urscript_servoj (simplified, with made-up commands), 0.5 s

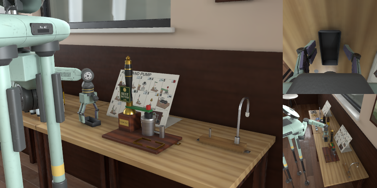R joints -50 98 94 113 84 84 65, 678 -48 31, -1 1 -100, 80 -60 -1, 82. Torso joints 609. Base. Camera -782 -620 522, 96 18 -23, 18 -98 -2
servoj([-0.8761, 1.7105, 1.6394, 1.9744, 1.4667, 1.4609, 1.1324])
rq_move(81)
set_torso([0.609])
set_base([0.000, 0.000, 0.0000])

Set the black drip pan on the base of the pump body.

servoj([-0.8777, 1.7091, 1.6422, 1.9757, 1.4694, 1.4586, 1.1328])
rq_move(140)
set_base([0.000, 0.000, -0.0002])
